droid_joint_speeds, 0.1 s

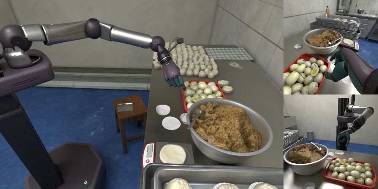R joints 3 94 -83 56 -131 -47 -78, 610 -483 959, 39 -38 -84, -65 -76 3, 27, tips 15 18 124, 15 76 126, 7 43 74, -10 40 66, -22 39 59. Torso joints 778. Camera 12 -913 1424, 50 63 -59, 77 -63 -3

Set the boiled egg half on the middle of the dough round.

[0.09, 0.04, -0.08, -0.28, -0.05, -0.16, 0.21, 0.72, 0.000, 0.000, 0.000, 0.000, 0.000, 0.000, 0.000, 0.000, 0.000, 0.000, 0.000, 0.000, 0.000, 0.000, 0.000, 0.000]
